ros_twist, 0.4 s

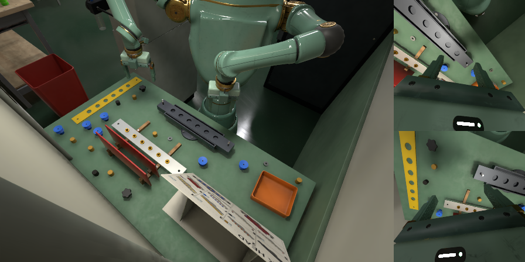R 287 -379 1065, 0 0 -100, 0 100 0, 110. L 417 -1 1070, 0 0 -100, -7 100 0, 71. Base. Camera 964 -22 1657, -58 -8 -81, -16 99 2

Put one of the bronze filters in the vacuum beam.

right_twist: {linear: {x: 0.000, y: 0.000, z: 0.000}, angular: {x: 0.00, y: 0.00, z: 0.00}}
right_gripper: {position: 0.110}
left_twist: {linear: {x: 0.078, y: 0.180, z: -0.070}, angular: {x: 0.00, y: 0.00, z: 0.86}}
left_gripper: {position: 0.042}
cmd_vel: {linear: {x: 0.000, y: 0.000}, angular: {z: 0.000}}
